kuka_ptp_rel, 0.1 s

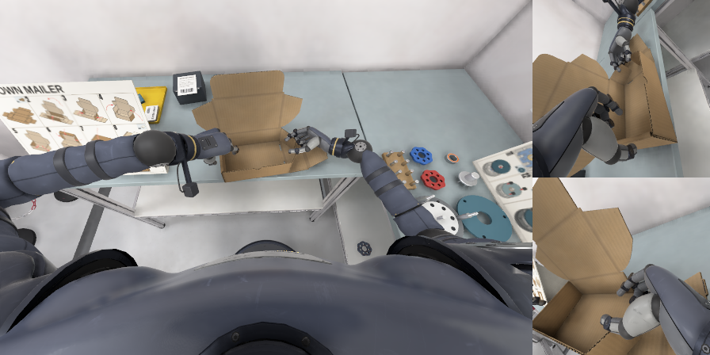R joints 9 34 -23 92 105 -43 0, 494 -105 914, -16 92 -35, 98 18 4, 25, tips 26 17 124, 18 71 125, 6 44 73, -10 40 65, -21 39 59. L joints 59 60 -82 134 39 -48 15, 419 113 966, 30 3 -95, -43 90 -11, 34, tips 15 -12 124, 15 -81 126, 6 -42 77, -10 -40 67, -21 -39 59. Torso joints 760. Base. Head -2 64. Camera 107 -4 1450, 44 -2 -90, -4 -100 0

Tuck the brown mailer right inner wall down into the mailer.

R: PTP_REL {A1 -0.01, A2 0.01, A3 -0.02, A4 0.05, A5 -0.04, A6 0.04, A7 0.04}
R: GRIP(41.1)
L: PTP_REL {A1 -0.96, A2 -2.75, A3 2.38, A4 -1.04, A5 -0.28, A6 -4.49, A7 8.43}
L: GRIP(34.6)
